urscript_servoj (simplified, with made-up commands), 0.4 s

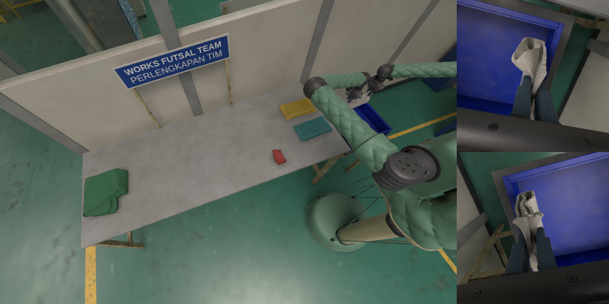R joints 76 60 -95 108 78 -76 -40, 713 -349 942, 0 0 -100, -100 0 0, 11. L joints 90 8 -112 91 89 -68 -6, 713 -180 942, 0 0 -100, 100 0 0, 7. Torso joints 810. Base. Camera 0 905 2160, 46 -8 -88, -33 -94 -9
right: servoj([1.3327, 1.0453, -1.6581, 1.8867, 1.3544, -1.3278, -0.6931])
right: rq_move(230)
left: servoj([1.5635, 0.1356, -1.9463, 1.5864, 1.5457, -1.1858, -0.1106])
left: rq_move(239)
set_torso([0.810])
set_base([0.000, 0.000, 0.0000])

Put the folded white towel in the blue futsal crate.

right: servoj([1.2647, 1.0280, -1.6804, 1.8587, 1.2619, -1.2399, -0.6793])
right: rq_move(242)
left: servoj([1.5138, 0.1123, -1.9987, 1.5541, 1.4646, -1.1282, -0.0789])
left: rq_move(245)
set_torso([0.811])
set_base([0.000, 0.000, -0.0004])
